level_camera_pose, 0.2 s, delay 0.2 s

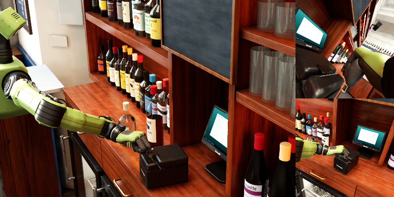R -26 862 1509, 55 73 -40, 59 -68 -43, 0, tips 21 44 80, 18 48 125, 6 43 74, -10 40 66. Camera 1004, -1 38 92, 100 4 0
R493715627555573460559432457000t500500500i500500500m500500500r500500500

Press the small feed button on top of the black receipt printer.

R494718627556573461560432458000i500499500r500501501
